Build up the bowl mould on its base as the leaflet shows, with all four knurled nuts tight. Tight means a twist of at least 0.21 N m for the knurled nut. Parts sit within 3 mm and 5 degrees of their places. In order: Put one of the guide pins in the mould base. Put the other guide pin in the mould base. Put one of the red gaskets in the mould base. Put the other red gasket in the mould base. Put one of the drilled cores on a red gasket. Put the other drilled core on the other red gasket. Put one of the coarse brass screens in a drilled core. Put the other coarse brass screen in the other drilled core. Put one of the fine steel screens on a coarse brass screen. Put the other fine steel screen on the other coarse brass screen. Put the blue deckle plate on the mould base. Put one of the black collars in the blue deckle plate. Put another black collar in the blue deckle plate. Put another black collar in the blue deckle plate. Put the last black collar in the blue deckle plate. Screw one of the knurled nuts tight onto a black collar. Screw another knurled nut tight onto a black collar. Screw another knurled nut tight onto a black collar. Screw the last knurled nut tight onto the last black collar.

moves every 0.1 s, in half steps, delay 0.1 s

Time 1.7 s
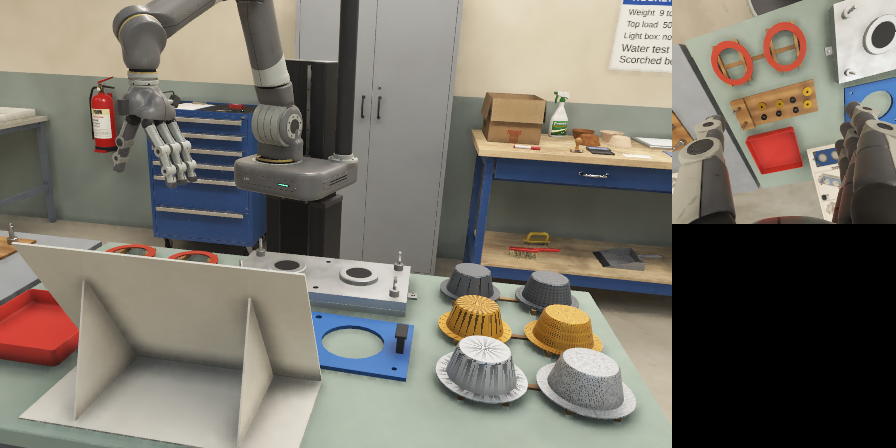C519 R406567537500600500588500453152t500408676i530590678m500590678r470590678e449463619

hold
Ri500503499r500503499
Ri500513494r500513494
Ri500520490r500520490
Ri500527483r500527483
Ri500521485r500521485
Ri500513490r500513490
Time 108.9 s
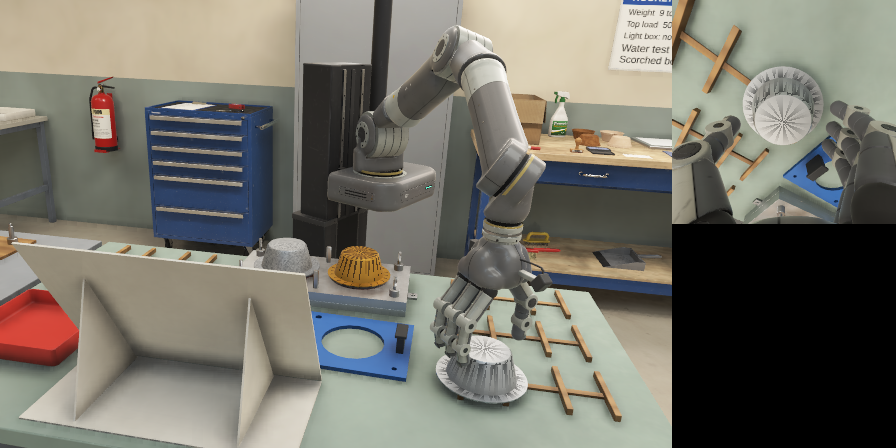C519 R572614451500600500409500458119t500428676i530569678m500570678r470570678e569503540

R500538500
R501528502
R501516502
R500506500
hold
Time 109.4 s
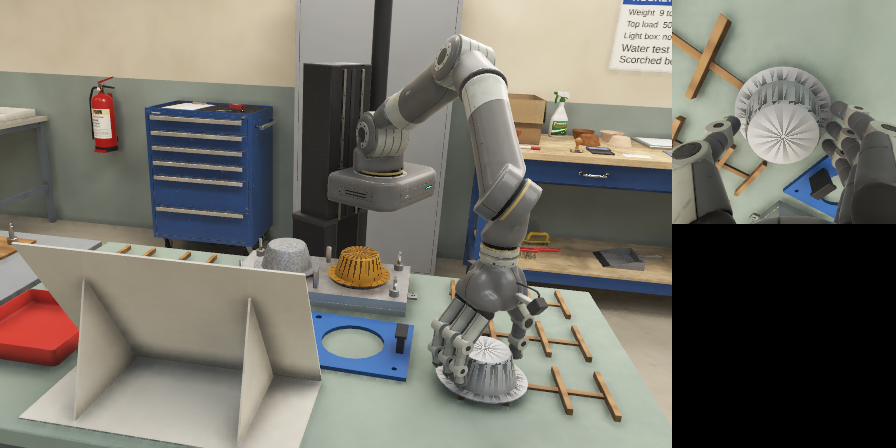C519 R572623451499600500409500458119t500428676i530569678m500570678r470570678e570507538

hold
R500502500t500509500i500493500m500492500r500491500
Rt500513500i500489500m500489500r500488500
Rt500511500i500489500m500489500r500488500
R500500500t500507500i500489500m500488500r500488500
Rt500493500i500489500m500501500r500488500
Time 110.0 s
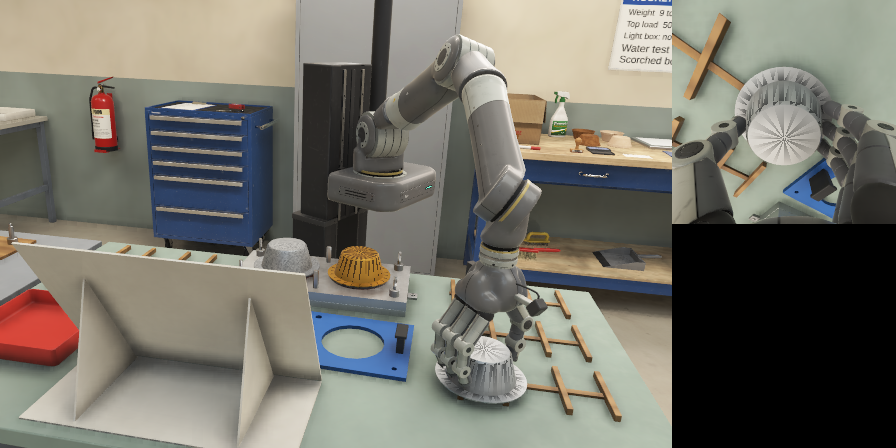C519 R572623450500600500409499458101t500437676i530558678m500561678r470557678e570507538

Ri500490500r500495500
Ri500495500m500502500r500501500
Rt500505500i500501500m500499500r500499500
R500500500t500511500i500499499m500496500r500497500
Rt500515500i500496499m500494500r500494500
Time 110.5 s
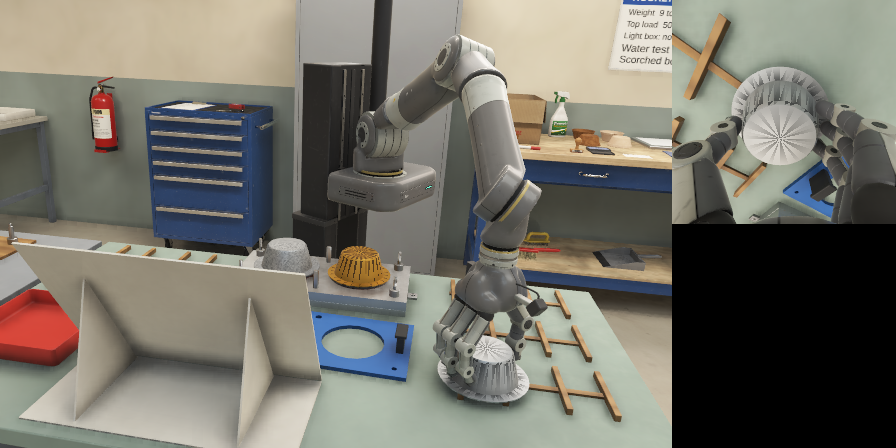C519 R572623450500600500409500458105t500433676i530550678m500561678r470551678e570507538

Rt500515500i500492499m500494500r500492499
hold
R500498500t500515500i500489499m500493500r500489499
R500488500
R498476501
R495464510
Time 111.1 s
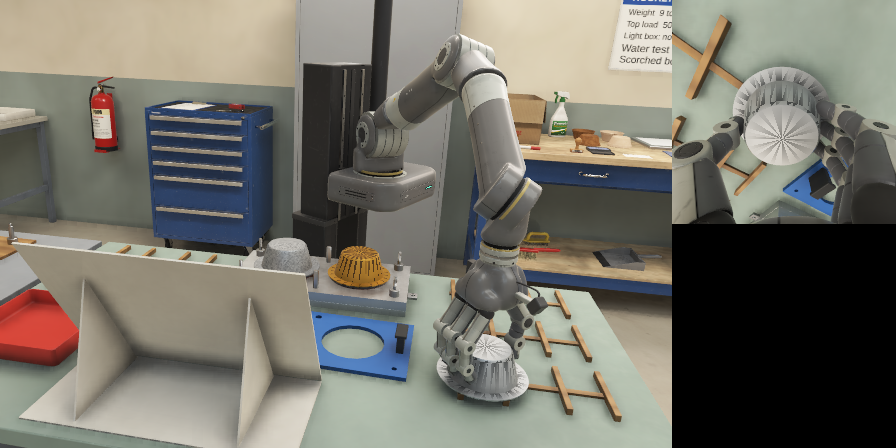C519 R572621450500600500409500458099t500436676i530550678m500558678r470550678e570507538

R489456521
R476452541
R463454561
R455454575
R454456581
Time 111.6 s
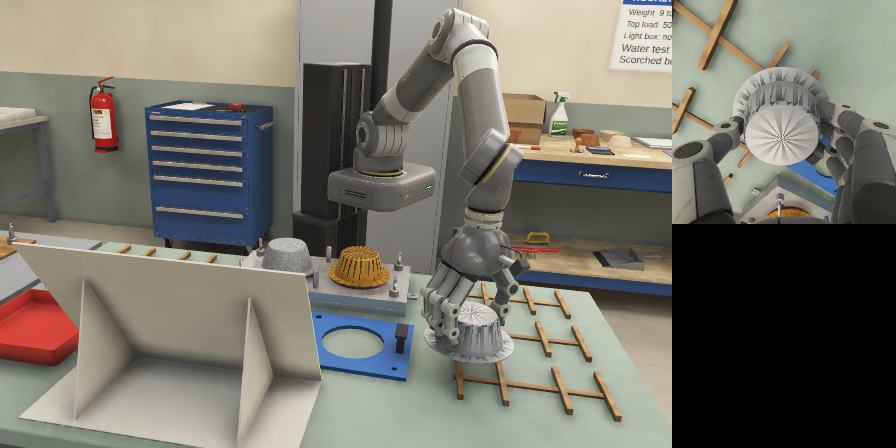C519 R565609461500600499409499458099t500436676i530550678m500558678r470550678e567494547

R453456583
R451458585
R449460584
R451464585
R451478587
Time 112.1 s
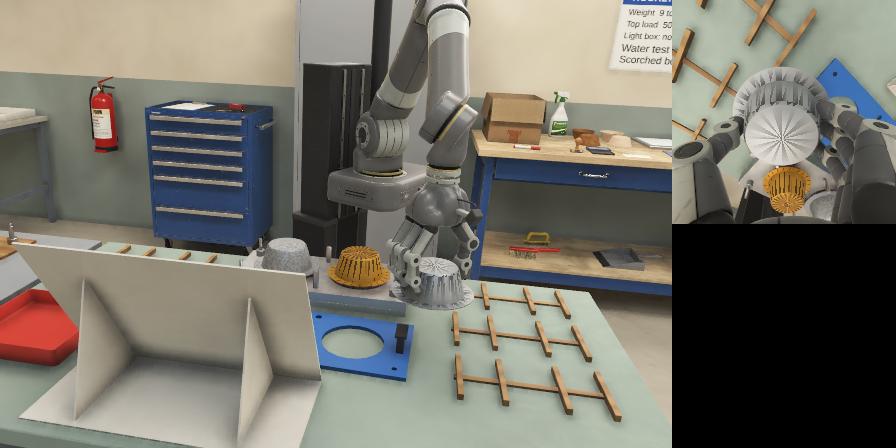C519 R553599482500600499409499458099t500436676i530550678m500558678r470550678e560476565

R447490589
R446498590
R447500589
R449500588
R449498588
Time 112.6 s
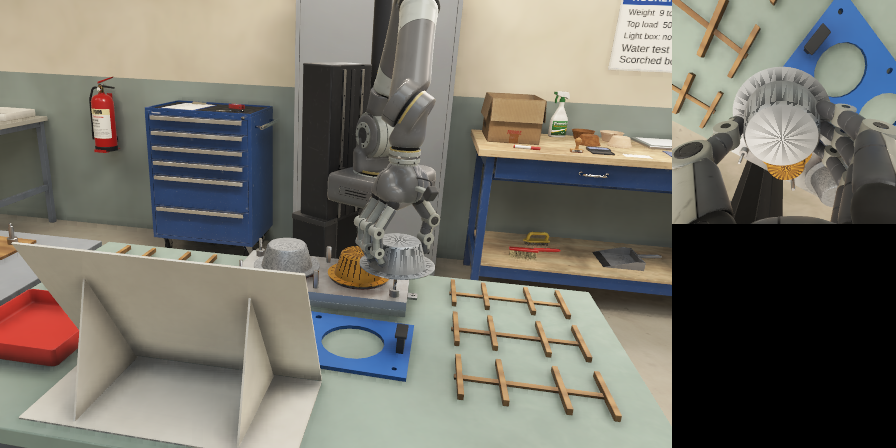C519 R538596509500600499409500458099t500436676i530550678m500558678r470550678e550465584

R446500588
R449502584
R457508571
R466514559
R478516540
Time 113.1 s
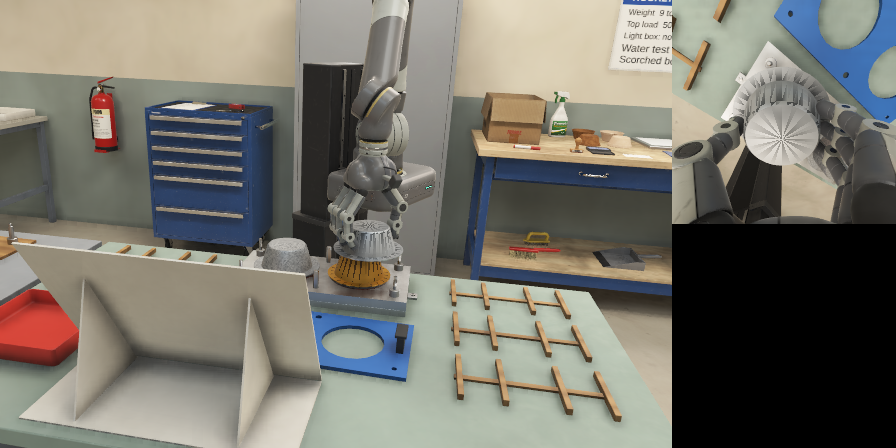C519 R525597531500600499409500458099t500436676i530550678m500558678r470550678e539460601

R486512523
R492506510
R498502504
hold
hold
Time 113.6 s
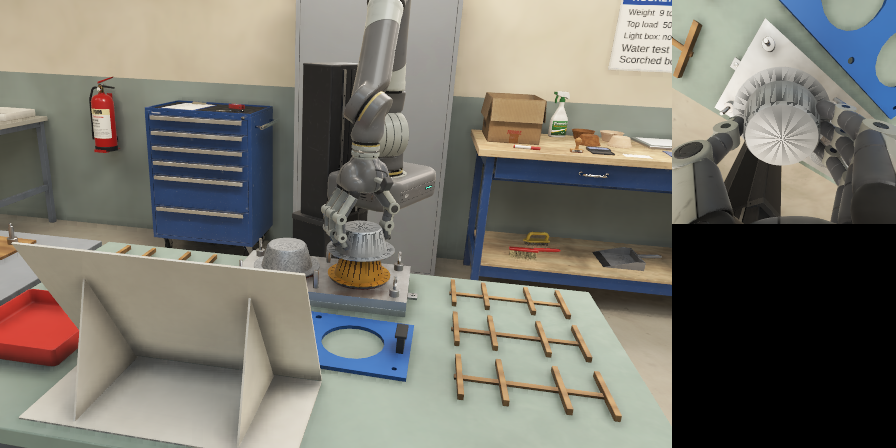C519 R522599536500600500409500458099t500436676i530550678m500558678r470550678e537460603

R499520498
R498540497498500501500
R498548497
R500546500
R501538502
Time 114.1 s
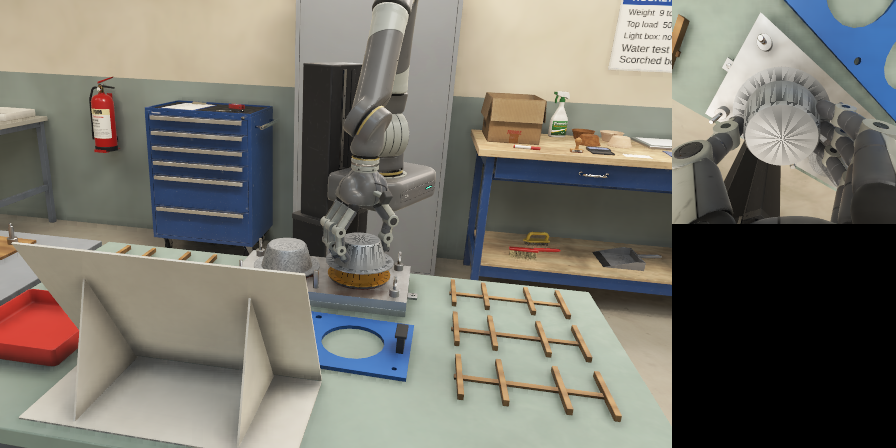C519 R522608535499600499409499458099t500436676i530550678m500558678r470550678e541461596

R500530500
R500520500
R500510500
R500506500
R500504500
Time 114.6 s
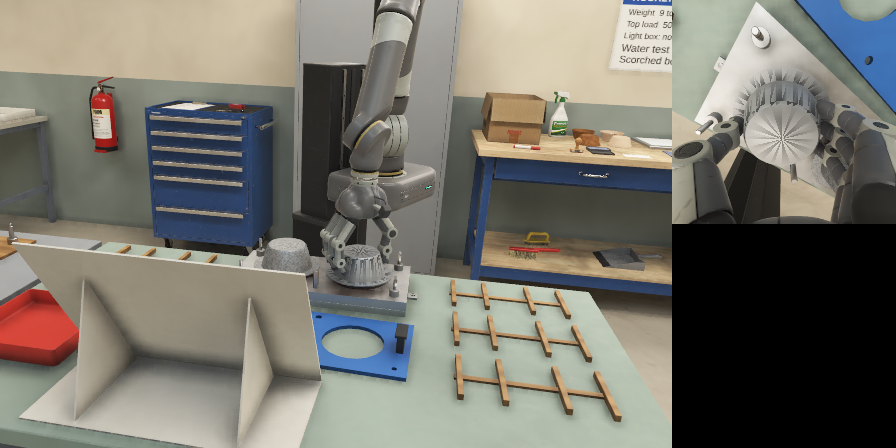C519 R522614535499600499409499458099t500436676i530550678m500558678r470550678e544463588

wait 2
Rt500508500i500495500m500497500r500495500
R500498500t500501500i500500501m500500501r500500501
R500488500t500499500i500502500m500502500r500502500
R500474500t500497500i500503500m500503500r500503500
R500454500t500496500i500503499m500504499r500503499
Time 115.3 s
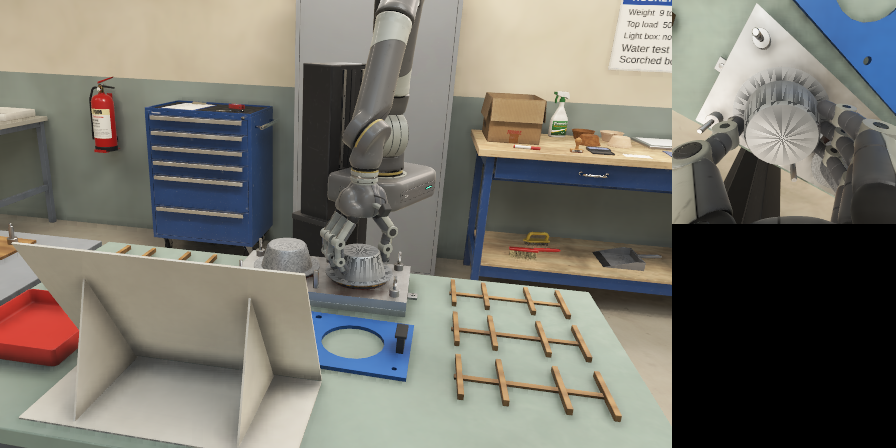C519 R522613535499600499409499458102t500435675i530552678m500560678r470552678e543463588

R500442500500498500500t500493500i500511500m500507500r500511500
R501448497500496500500t500492500i500517500m500510500r500516500
R502464492502492499500t500496500i500514500m500506500
R506482480503476498500t500499500
R511494465503460498500
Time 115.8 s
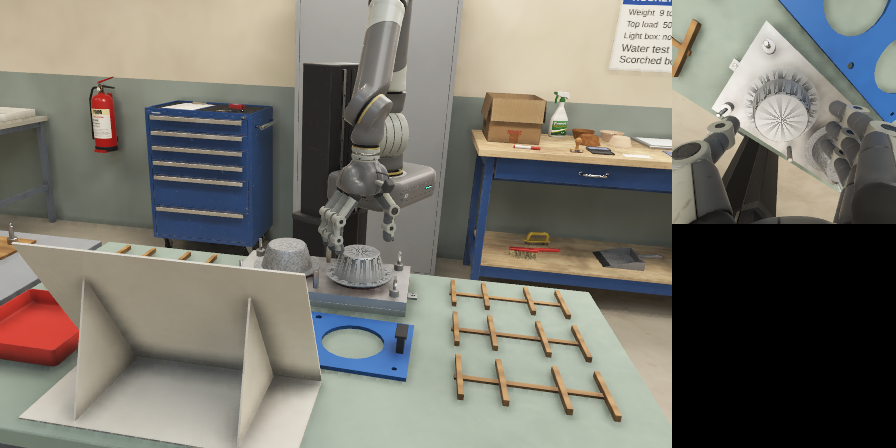C519 R522600534500600499412499453119t500427676i530568678m500569678r470568678e538460601

R514500451505448497500
R516500443504438495500
R518500439504432495500
R520500441505432497500
R520500441505432497500
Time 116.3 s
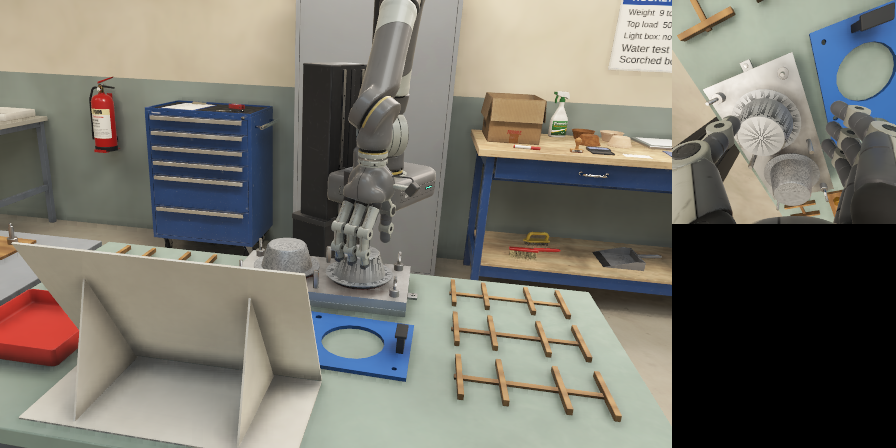C519 R527600520502600504450505413118t500428676i530570678m500569678r470569678e544463588

R518500439505432497500e505520447
R517500440504434500500
R518500442504434500500
R521500440504434500500
R520500441506434501500
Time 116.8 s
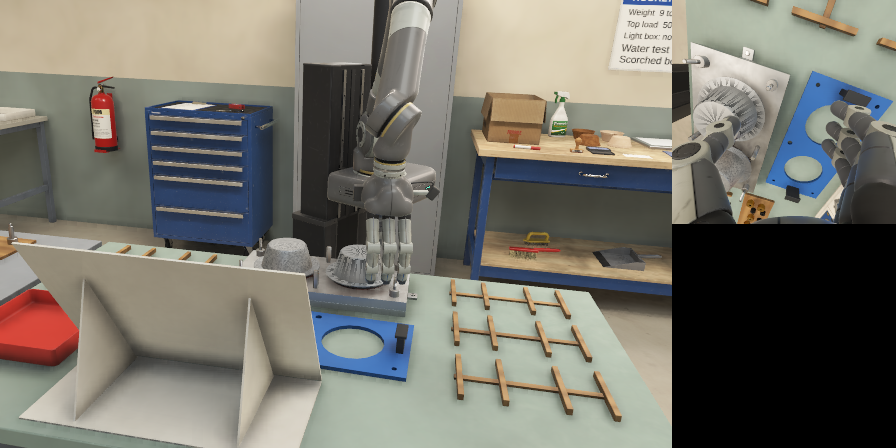C519 R532600503499599510513510401118t500428676i530570678m500569678r470569678e546469573

R518502442504432502500
R520504441504432502500
R520512441505434504500
R520524441503434505500
R521536442500434504500
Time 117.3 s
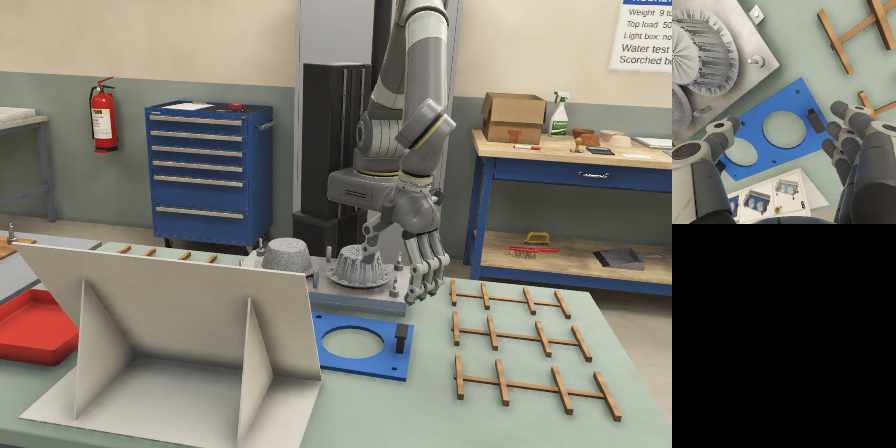C519 R537602486489599512570516430118t500428676i530570678m500569678r470569678e549477561

R520542445500436504500
R515544453500444504500
R513542461500456504500
R509532473499470503500
R505520485498482501500
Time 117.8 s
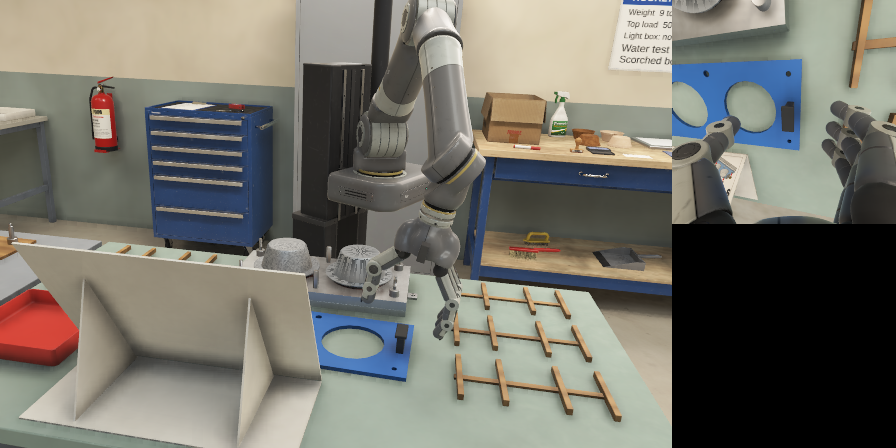C519 R541613473480598506594521475118t500428676i530570678m500569678r470569678e552486549

R503508493497492499500
hold
hold
hold
R498508501t500508500i500495500m500496500r500495500
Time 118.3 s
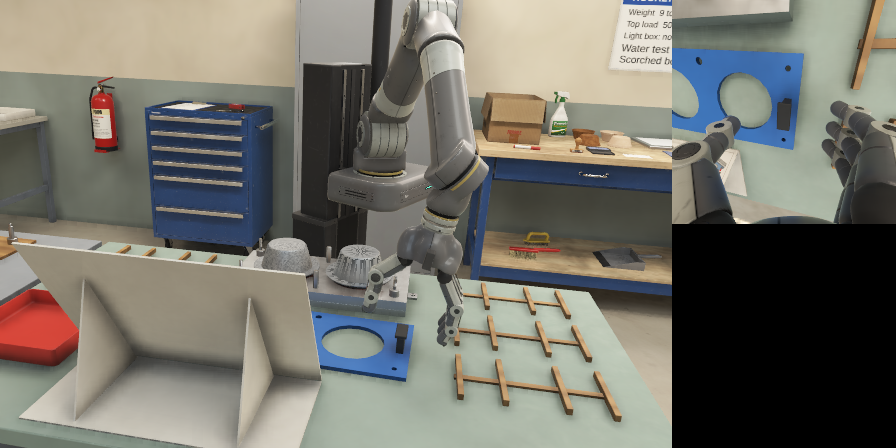C519 R542615472480598504596521480118t500428676i530570678m500569678r470569678e552488548

R497516502t500516500i500488500m500488500r500488500
R498524501t500514500i500488500m500488500r500487500
R500528500t500507500i500488500m500488500r500488500
R500528500t500503500i500488500m500488500r500488500
R500524500t500503500i500488500m500488500r500488500
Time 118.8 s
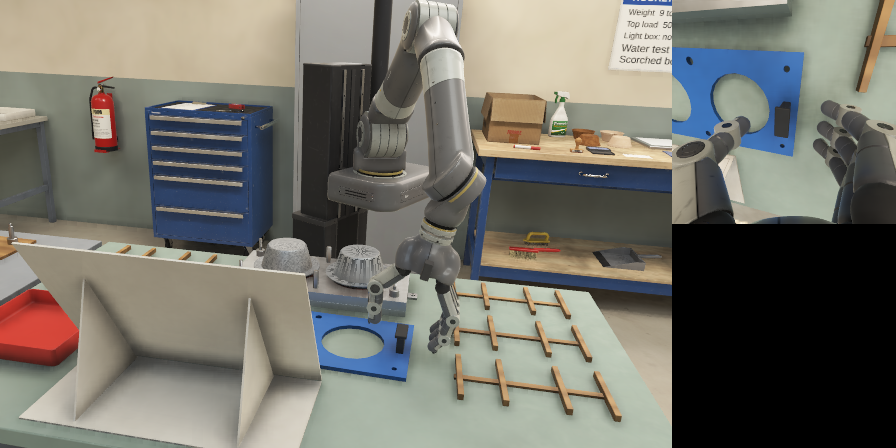C519 R541620472480598504596520480092t500441676i530557678m500557678r470556678e552490546

R499522503t500506500i500488500m500488500r500488500
R498520501t500509500i500488500m500488500r500488500
R500516500t500511500i500488500m500488500r500488500
R500512500t500512500i500489500m500488500r500489500
R500510500t500512500i500495500m500495500r500495500
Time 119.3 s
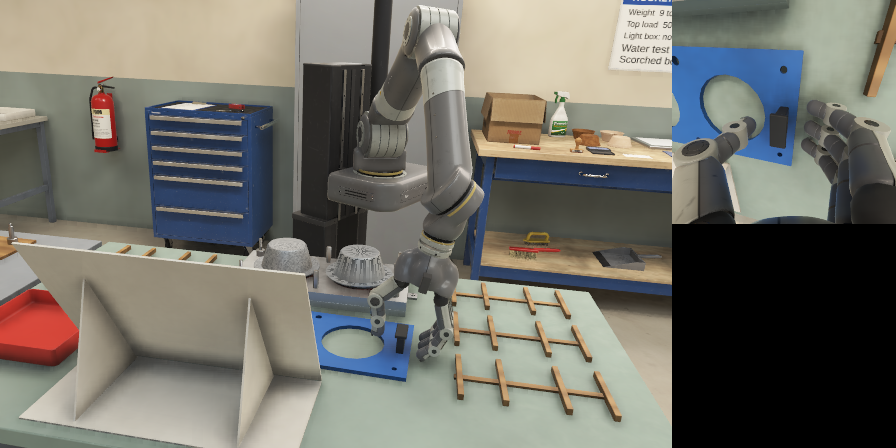C519 R541626472480598504596520480066t500449676i530538678m500538678r470537678e553493543

R500508500t500512500i500496500m500496500r500497500
R500506500t500503500i500499500m500499500r500499500
R500504500t500502500i500496500m500496500r500497500
Rt500503500i500499500m500499500r500499500
Rt500505500
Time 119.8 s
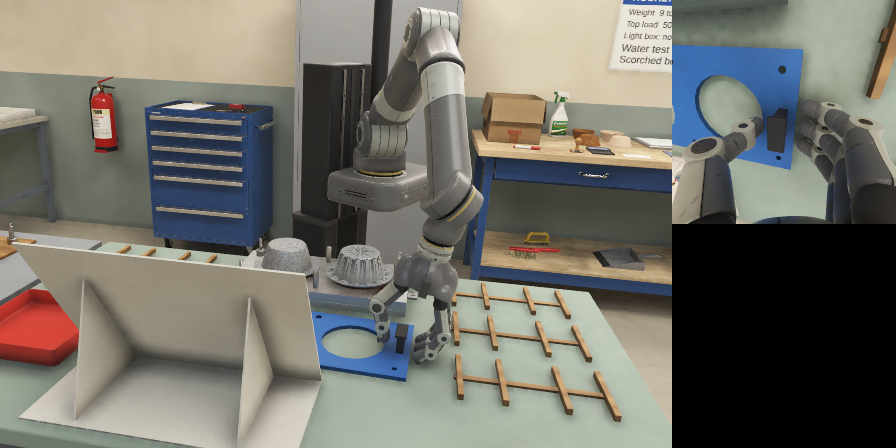C519 R541628472480598504596520480046t500461676i530530678m500530678r470530678e553494543

Rt500505500
Ri500499500m500499500r500499500
Rt500503500i500497500m500497500r500497500
Rt500505500i500495500m500495500r500495500
R500502500t500505500i500495500m500495500
